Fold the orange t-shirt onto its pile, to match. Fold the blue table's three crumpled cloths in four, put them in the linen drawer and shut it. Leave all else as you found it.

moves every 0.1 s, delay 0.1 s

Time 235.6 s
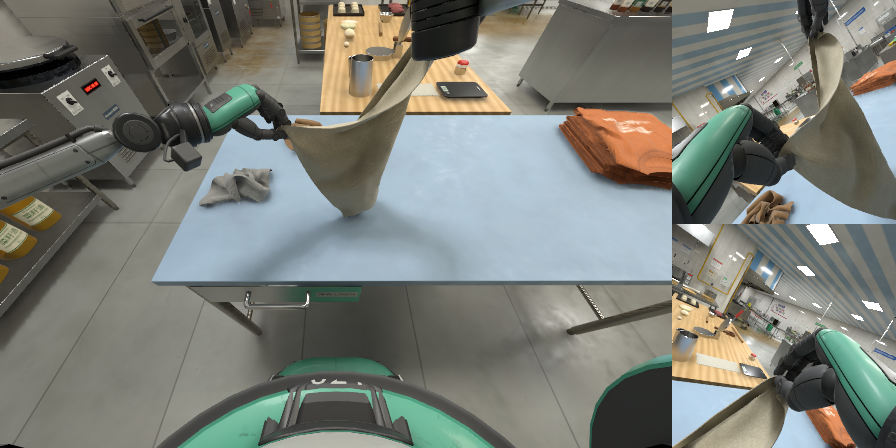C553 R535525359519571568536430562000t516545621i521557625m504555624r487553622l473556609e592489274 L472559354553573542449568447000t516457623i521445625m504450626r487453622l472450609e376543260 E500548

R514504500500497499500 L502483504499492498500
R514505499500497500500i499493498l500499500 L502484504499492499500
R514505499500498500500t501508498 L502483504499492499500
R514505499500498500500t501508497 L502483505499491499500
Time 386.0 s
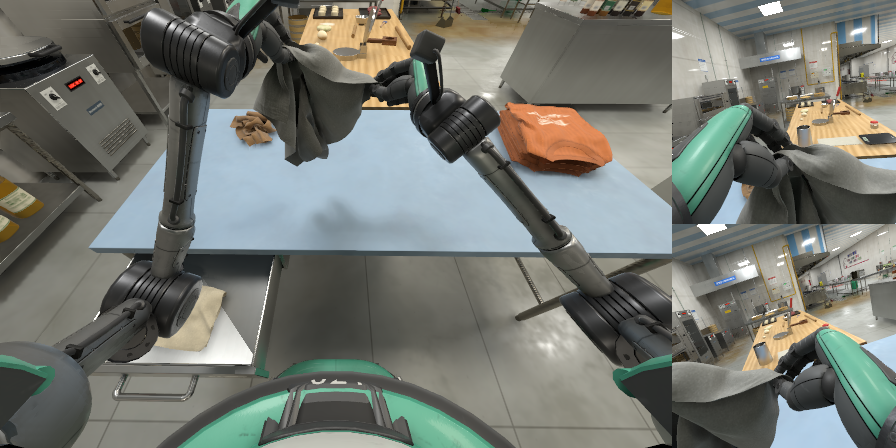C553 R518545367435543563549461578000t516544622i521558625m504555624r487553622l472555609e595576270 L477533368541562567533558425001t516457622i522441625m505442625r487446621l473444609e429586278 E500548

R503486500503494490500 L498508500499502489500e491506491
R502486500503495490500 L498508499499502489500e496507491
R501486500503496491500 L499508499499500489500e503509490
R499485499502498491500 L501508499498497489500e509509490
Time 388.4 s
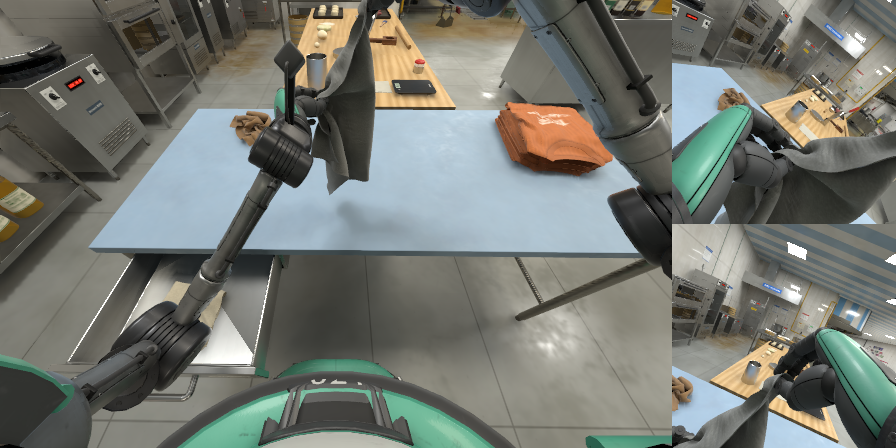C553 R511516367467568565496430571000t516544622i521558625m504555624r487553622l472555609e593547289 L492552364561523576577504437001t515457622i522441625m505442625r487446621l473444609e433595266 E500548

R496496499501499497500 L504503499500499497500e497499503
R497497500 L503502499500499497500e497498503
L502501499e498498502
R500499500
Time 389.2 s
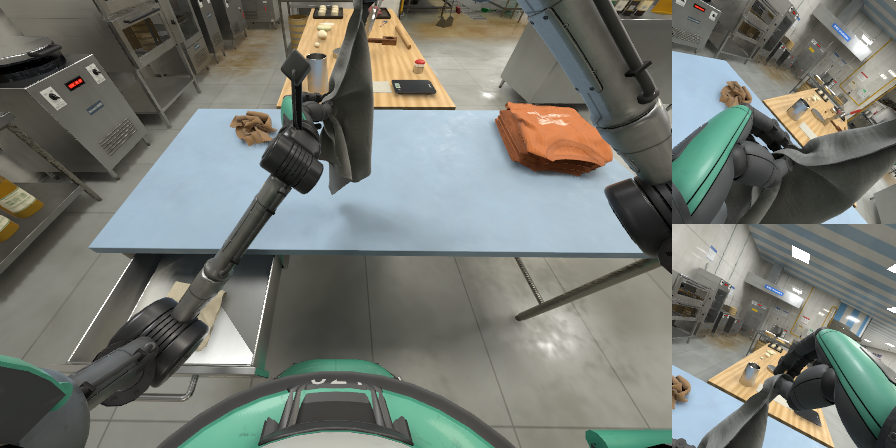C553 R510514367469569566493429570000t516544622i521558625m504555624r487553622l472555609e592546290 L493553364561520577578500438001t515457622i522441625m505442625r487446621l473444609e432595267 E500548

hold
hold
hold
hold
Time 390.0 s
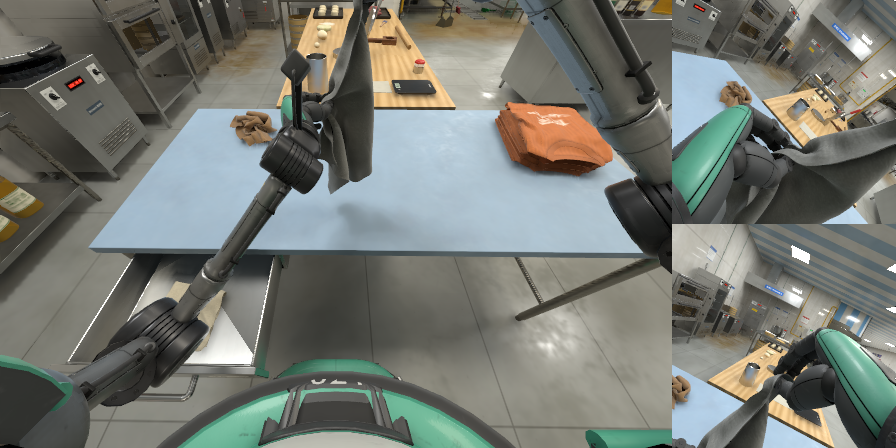C553 R510514367469569566493429570000t516544622i521558625m504555624r487553622l472555609e592546289 L493553364561520577578500438001t515457622i522441625m505442625r487446621l473444609e432595267 E500548

hold
hold
hold
hold
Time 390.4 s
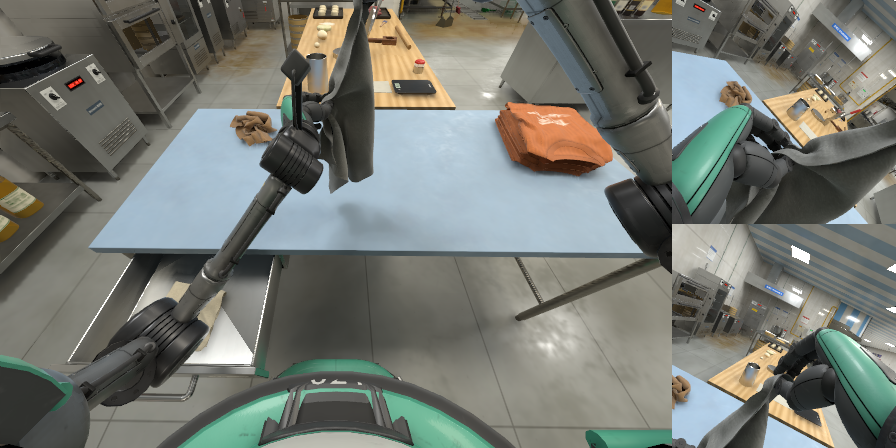C553 R510514367469569566493429570000t516544622i521558625m504555624r487553622l472555609e592546289 L493553364561520577578500438001t515457622i522441625m505442625r487446621l473444609e432595267 E500548

hold
hold
hold
hold
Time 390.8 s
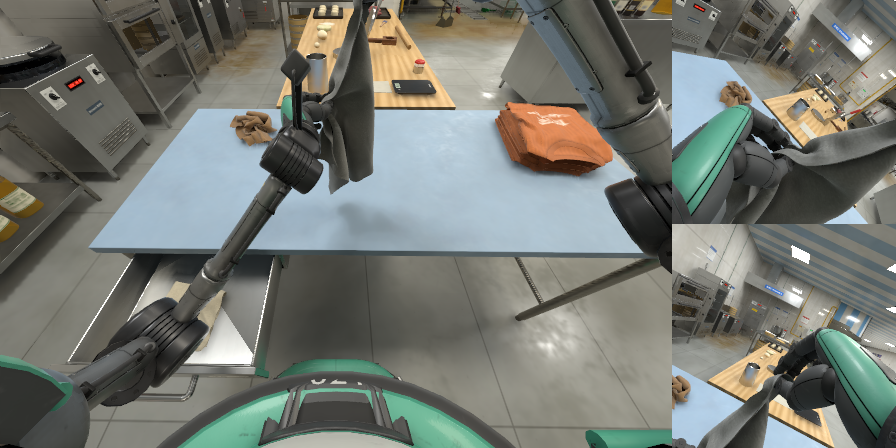C553 R510514367469569566493429570000t516544622i521558625m504555624r487553622l472555609e592546289 L493553364561520577578500438001t515457622i522441625m505442625r487446621l473444609e432595267 E500548

hold
hold
hold
hold
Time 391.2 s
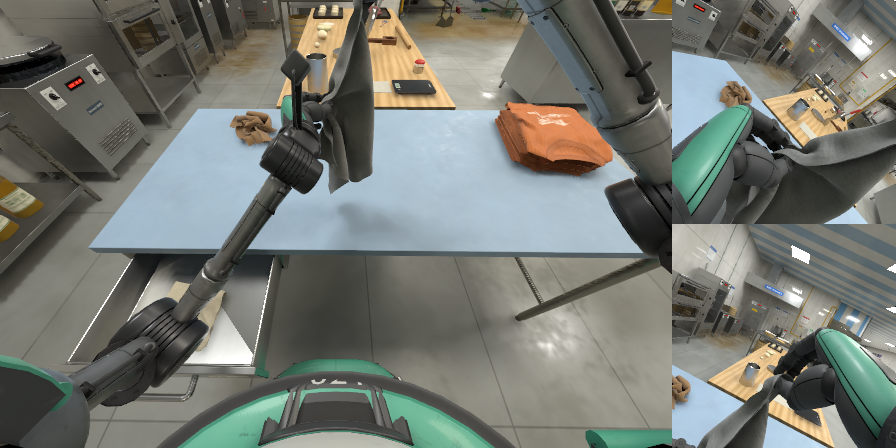C553 R510514367469569566493429570000t516544622i521558625m504555624r487553622l472555609e592546289 L493553364561520577578500438001t515457622i522441625m505442625r487446621l473444609e432595267 E500548

hold
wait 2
Lt501493498i499508498m500503499r500499500l499499500
Lt500502500i499502499m500499500r500495500l499495500
Lt500510502i499496500m500495500r500492500l500493500
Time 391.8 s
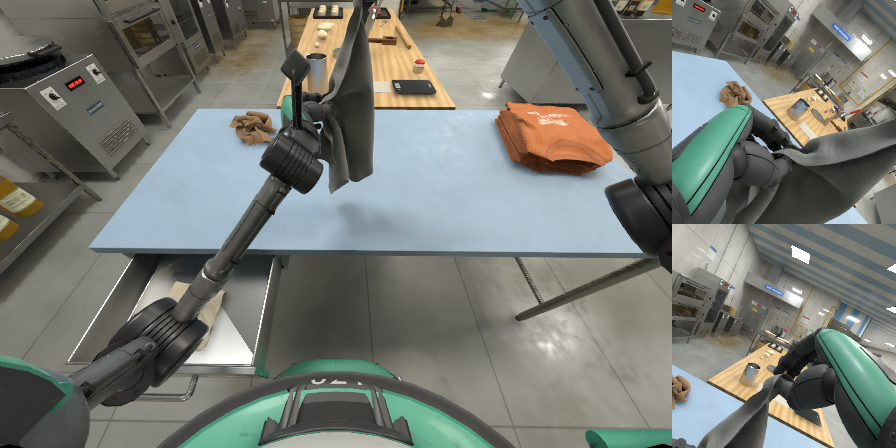C553 R510514367469569566493429570000t516544622i521558625m504555624r487553622l472555609e592546289 L493553364561520577578500438002t515458622i521442626m504442625r487445622l473444609e432595267 E500548

Lt500512502i500494500m500494500r500491500l500493500
Lt500512502l500493500
Lt500506500
Lt500502500
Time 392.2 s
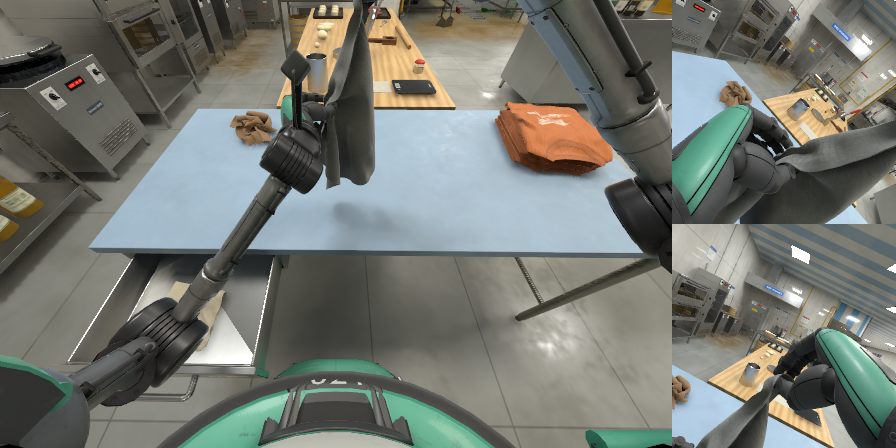C553 R510514367469569566493429570000t516544622i521558625m504555624r487553622l472555609e592546289 L493553364561520577578500438020t515471624i521436625m504436625r487436622l472434609e432595267 E500548

Lr500499500
Lt500505500i500494500m500495500r500494500l500494500
Lt500507500i500492500m500492500r500492500l500492500
hold
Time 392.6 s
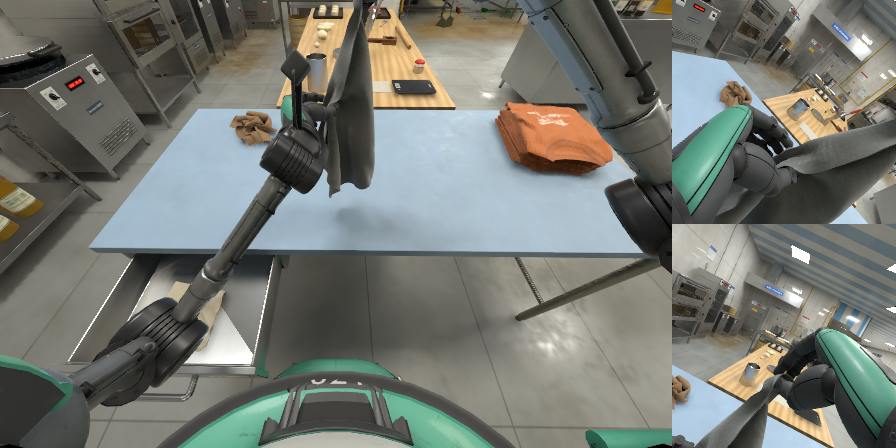C553 R510514367469569566493429570000t516544622i521558625m504555624r487553622l472555609e592546289 L493553364561520577578500438027t515474624i521433625m504433625r487432622l472430609e432595267 E500548

hold
hold
hold
L499500499
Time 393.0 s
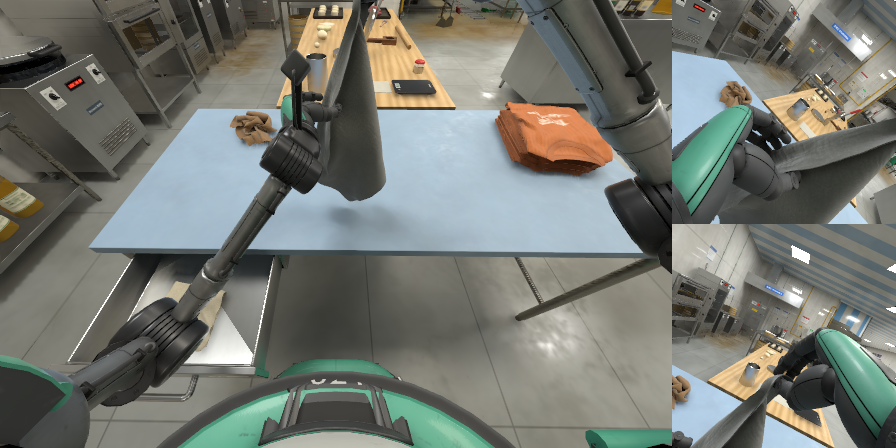C553 R510514367469569566493429570000t516544622i521558625m504555624r487553622l472555609e592546289 L493553364561520577578500438036t515478624i521428625m504427625r487427622l473425609e432595267 E500548

L497500496
L495500493
L493500491
L492502490
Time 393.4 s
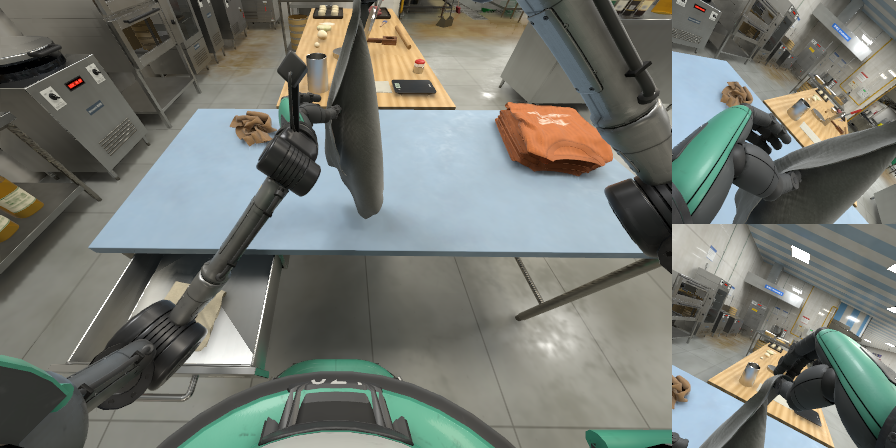C553 R510514367469569566493429570000t516544622i521558625m504555624r487553622l472555609e592546289 L492553362561520577578500438036t515478624i521428625m504427625r487427622l473425609e430595265 E500548

L491503488
L490504488
L491504488
L493506489
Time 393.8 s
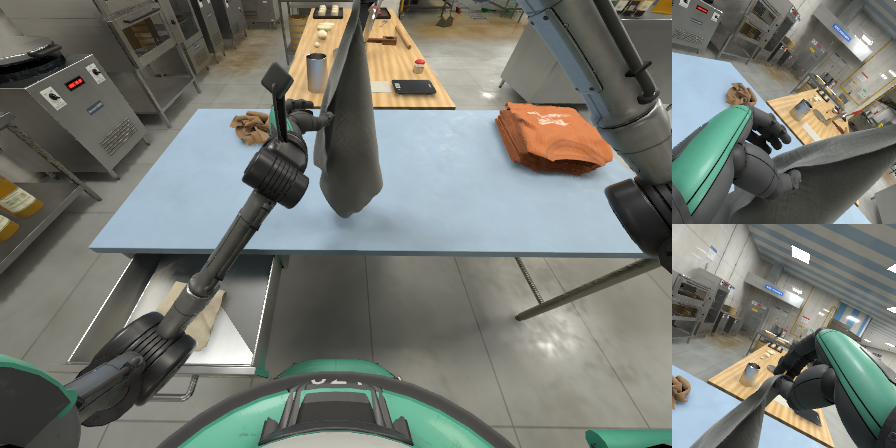C553 R510514367469569566493429570000t516544622i521558625m504555624r487553622l472555609e592546289 L488554357561520577578500438036t515478624i521428625m504427625r487427622l473425609e426597260 E500548

L494507490m500501500
L495510491e489502489
L495512492
L495514492
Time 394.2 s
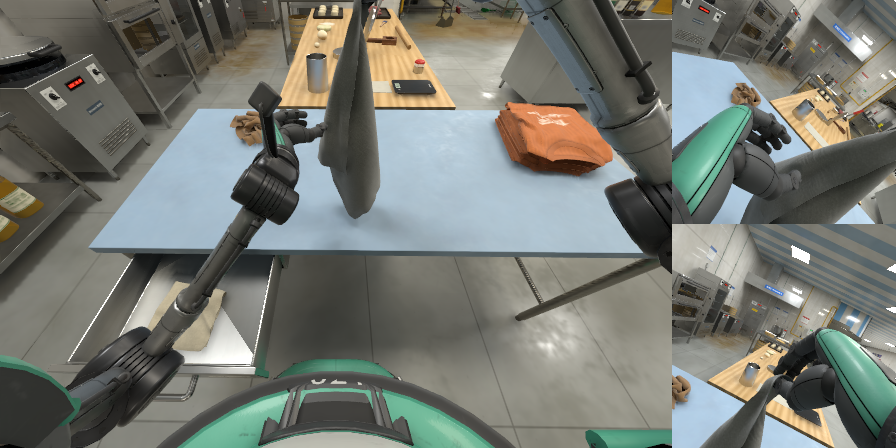C553 R510514367469569566493429570000t516544622i521558625m504555624r487553622l472555609e592546290 L485558353561520577578500438036t515478624i521428625m504428625r487427622l473425609e422598255 E500548

L496516492i500501500l500501500
L497518493
L498519494
L498519496
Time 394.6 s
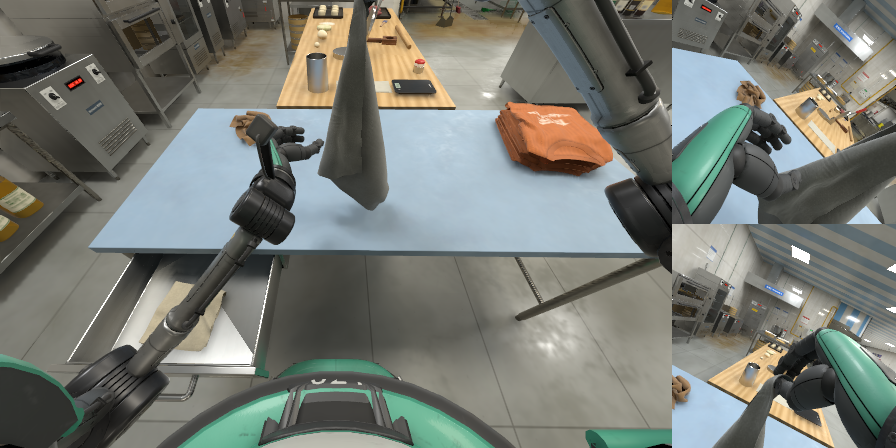C553 R510514367469569566493429570000t516544622i521558625m504555624r487553622l472555609e592545290 L484565350561520577578500438035t515478624i521429625m504428625r487427622l473426609e419599248 E500548

L498519497r500501500e493500488
L499518498t500499500e493499490
L499516498
L500513499
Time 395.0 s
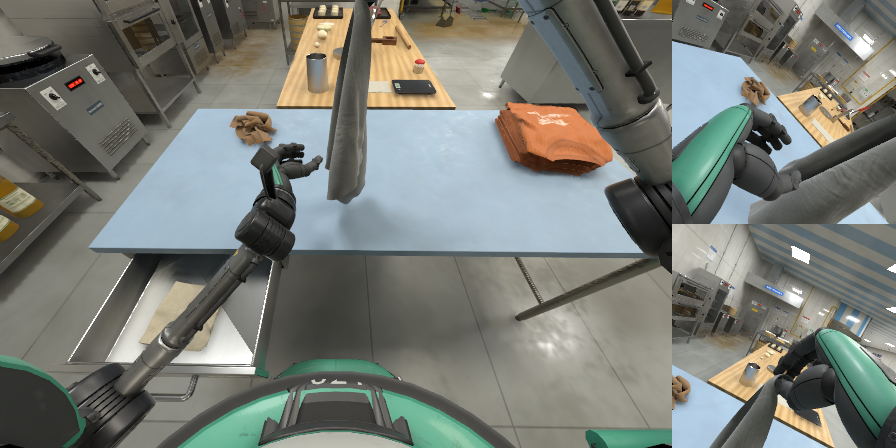C553 R510514367469569566493429570000t516544622i521558625m504555624r487553622l472555609e592546289 L483573349561520577578500438035t515478624i521429625m504428625r487428622l473426609e417600244 E500548

L500510499
L500506500
hold
hold
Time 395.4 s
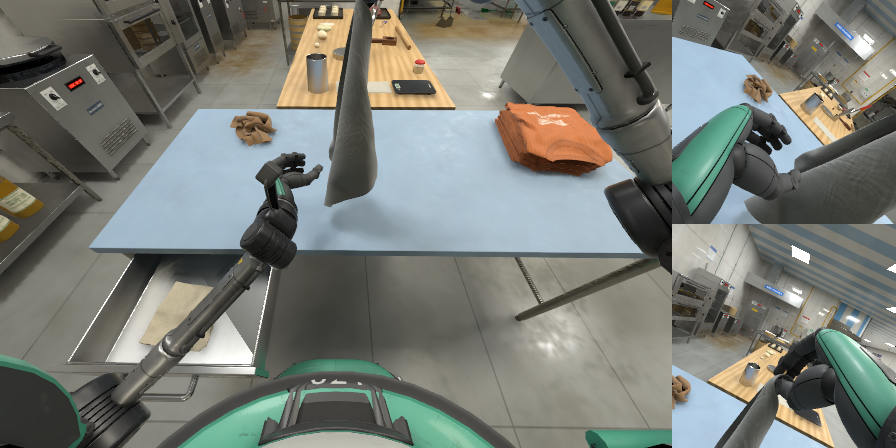C553 R510514367469569566493429570000t516544622i521558625m504555624r487553622l472555609e592546289 L483577349561520577578500438034t515478624i521429625m504428625r487428622l473426609e417600242 E500548

hold
hold
hold
hold
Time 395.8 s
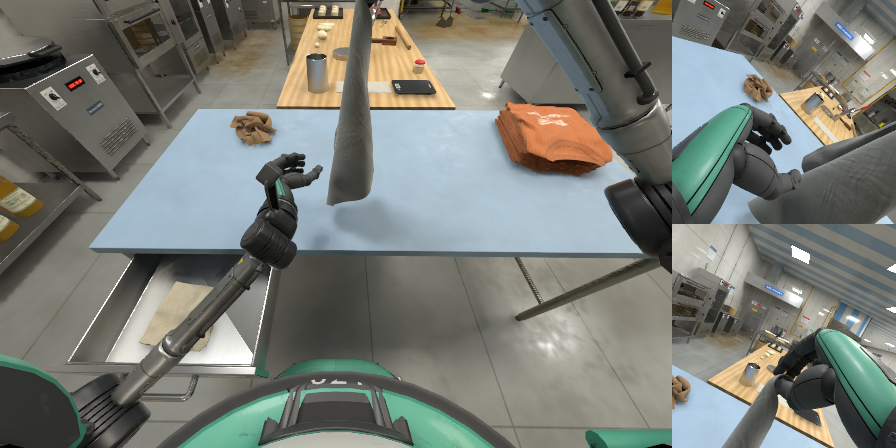C553 R510514367469569566493429570000t516544622i521558625m504555624r487553622l472555609e592546289 L483577349561520577578500438034t515478624i521429625m504428625r487428622l473426609e417600242 E500548

hold
hold
hold
hold
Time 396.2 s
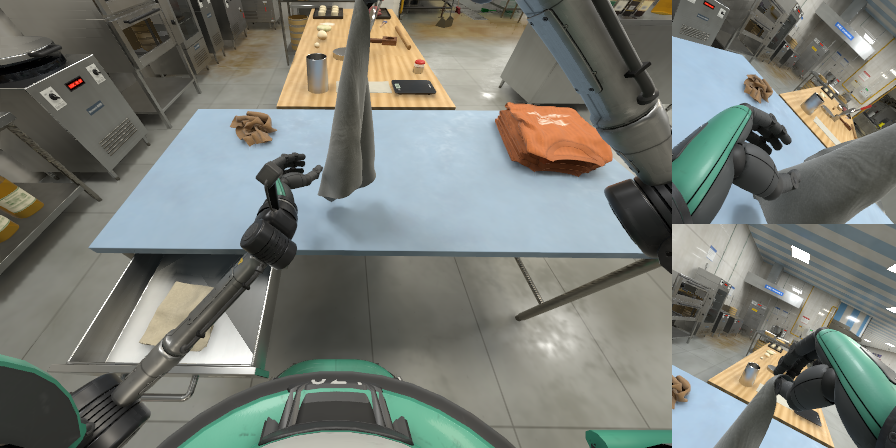C553 R510514367469569566493429570000t516544622i521558625m504555624r487553622l472555609e592546289 L483577349561520577578500438034t515478624i521429625m504428625r487428622l473426609e417600242 E500548

hold
hold
hold
hold
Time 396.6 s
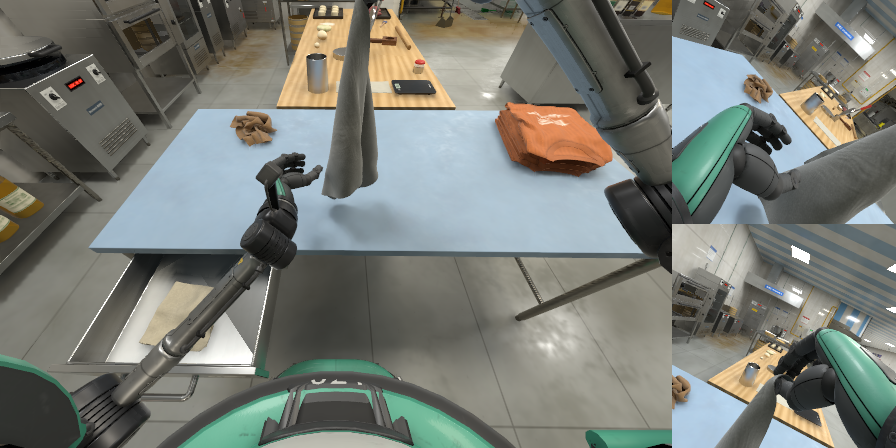C553 R510514367469569566493429570000t516544622i521558625m504555624r487553622l472555609e592546289 L483577349561520577578500438034t515478624i521429625m504428625r487428622l473426609e417600242 E500548

hold
hold
hold
hold
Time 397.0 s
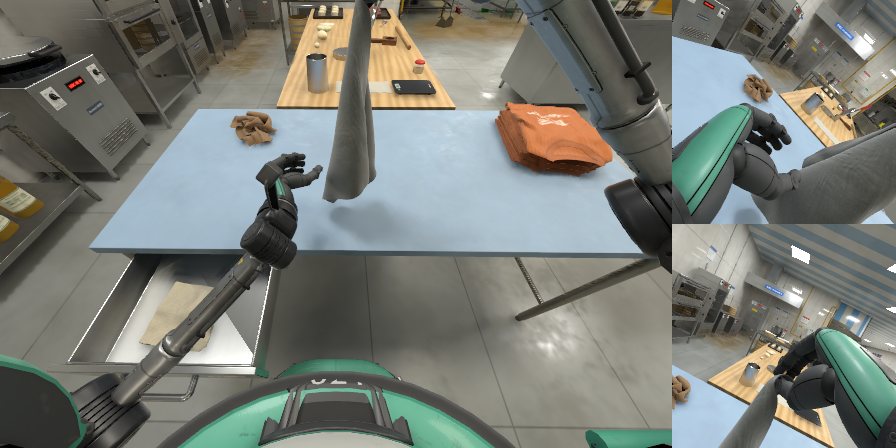C553 R510514367469569566493429570000t516544622i521558625m504555624r487553622l472555609e592546289 L483577349561520577578500438034t515478624i521429625m504428625r487428622l473426609e417600242 E500548

hold
hold
hold
hold
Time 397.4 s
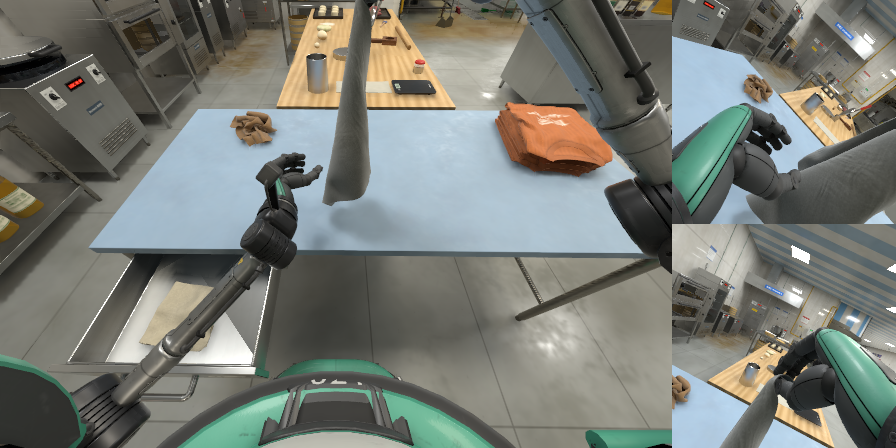C553 R510514367469569566493429570000t516544622i521558625m504555624r487553622l472555609e592546289 L483577349561520577578500438034t515478624i521429625m504428625r487428622l473426609e417600242 E500548

hold
hold
hold
hold
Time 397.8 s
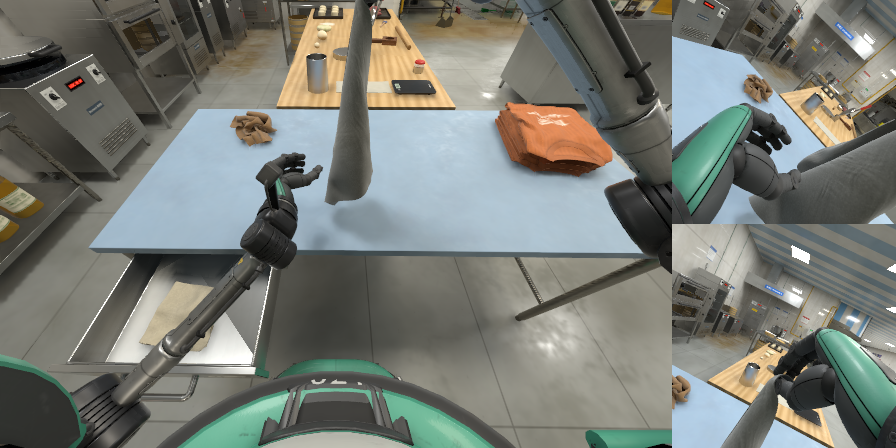C553 R510514367469569566493429570000t516544622i521558625m504555624r487553622l472555609e592546289 L483577349561520577578500438034t515478624i521429625m504428625r487428622l473426609e417600242 E500548

hold
hold
hold
hold
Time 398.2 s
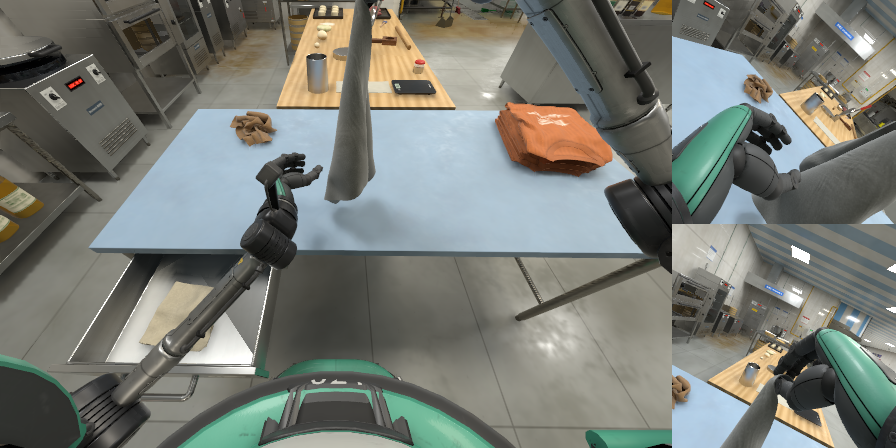C553 R510514367469569566493429570000t516544622i521558625m504555624r487553622l472555609e592546289 L483577349561520577578500438034t515478624i521429625m504428625r487428622l473426609e417600242 E500548

hold
hold
hold
hold
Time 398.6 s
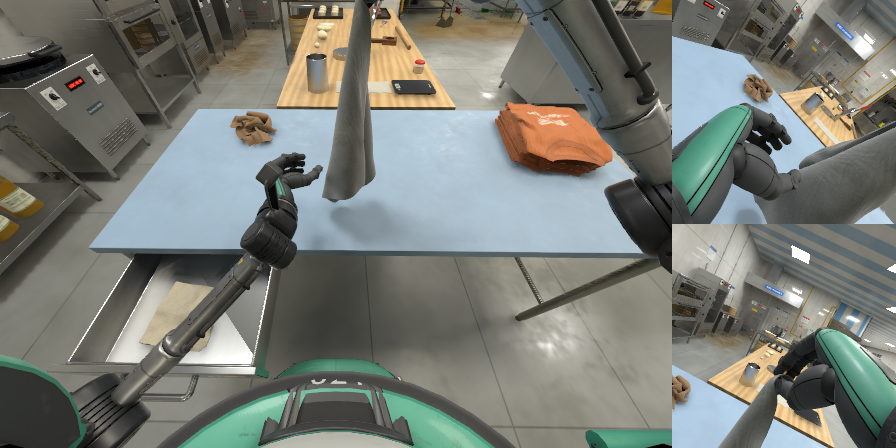C553 R510514367469569566493429570000t516544622i521558625m504555624r487553622l472555609e592546289 L483577349561520577578500438034t515478624i521429625m504428625r487428622l473426609e417600242 E500548

hold
hold
hold
hold
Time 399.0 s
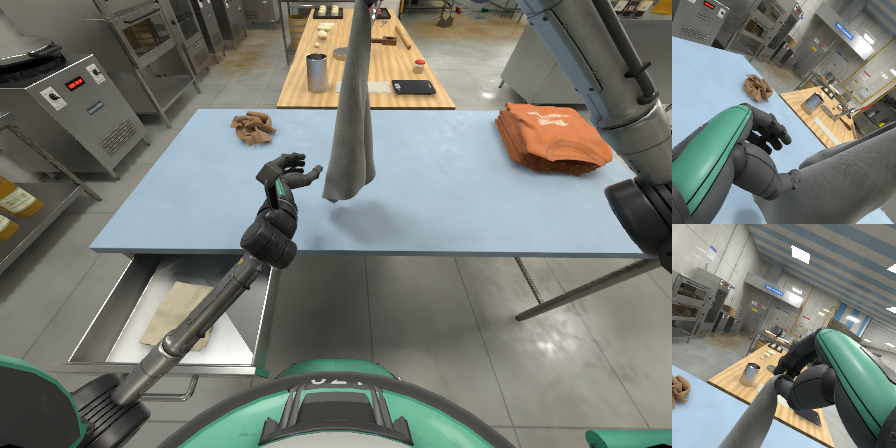C553 R510514367469569566493429570000t516544622i521558625m504555624r487553622l472555609e592546289 L483577349561520577578500438034t515478624i521429625m504428625r487428622l473426609e417600242 E500548

hold
hold
hold
hold
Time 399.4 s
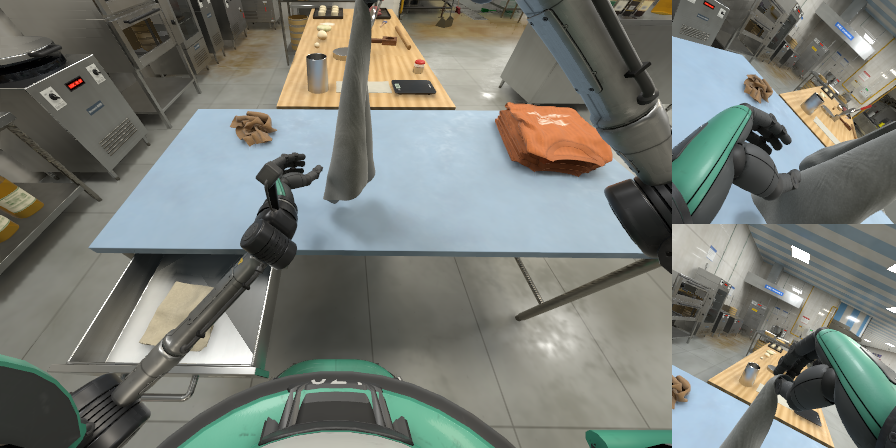C553 R510514367469569566493429570000t516544622i521558625m504555624r487553622l472555609e592546289 L483577349561520577578500438034t515478624i521429625m504428625r487428622l473426609e417600242 E500548

hold
hold
hold
hold
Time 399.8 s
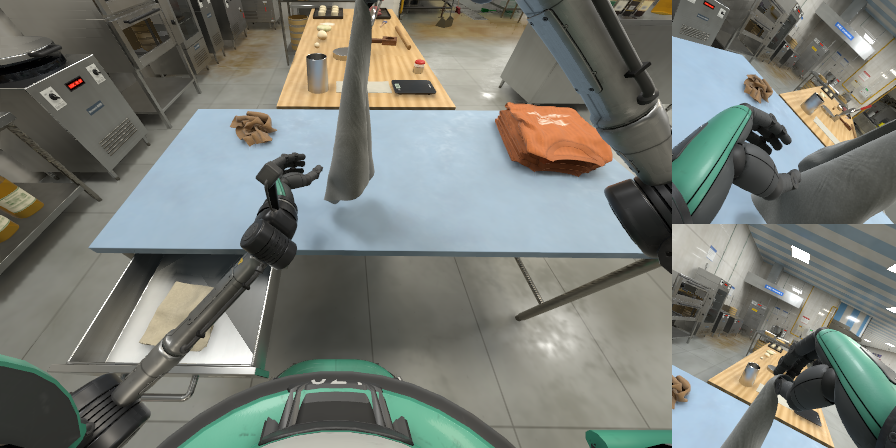C553 R510514367469569566493429570000t516544622i521558625m504555624r487553622l472555609e592546289 L483577349561520577578500438034t515478624i521429625m504428625r487428622l473426609e417600242 E500548

hold
hold
hold
hold
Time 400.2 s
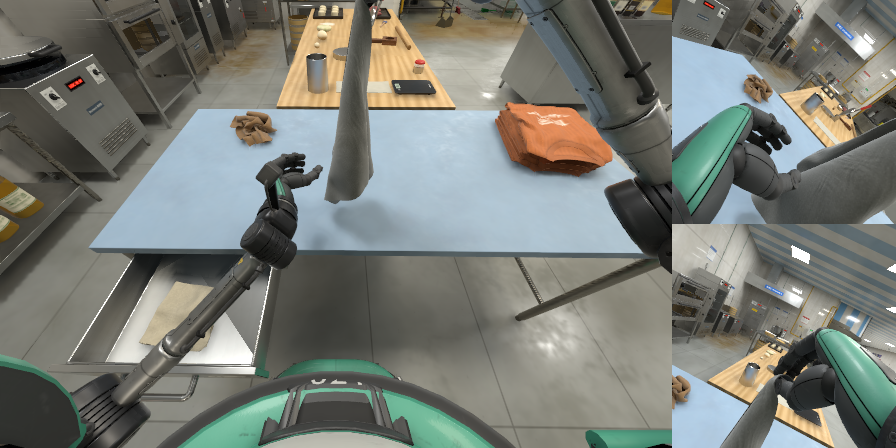C553 R510514367469569566493429570000t516544622i521558625m504555624r487553622l472555609e592546289 L483577349561520577578500438034t515478624i521429625m504428625r487428622l473426609e417600242 E500548

hold
R500499499500501499500
R500499499500502499500
R501500499501503499500
R501500499502504499500
